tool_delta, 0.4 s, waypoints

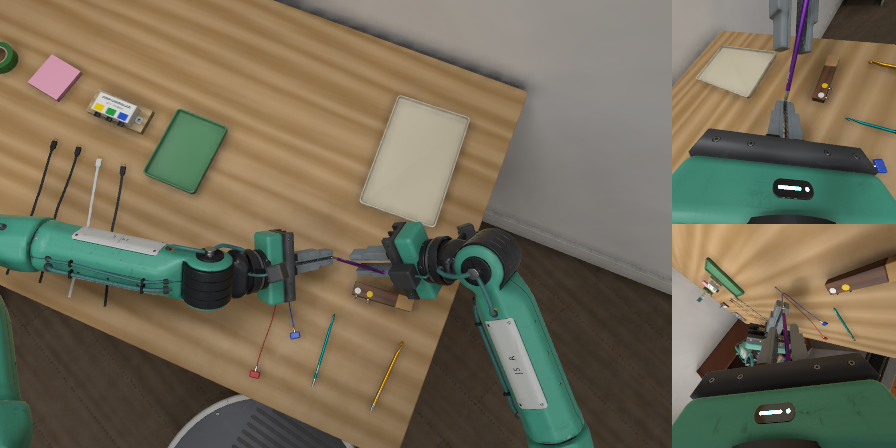R 38 799 157, -77 63 11, 41 62 -67, 18. L -23 855 176, 80 54 27, 2 42 -91, 4. Camera 927, 0 96 26, 100 0 0

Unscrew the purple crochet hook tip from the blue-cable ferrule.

R499505502530500598500 L500499500500500499496
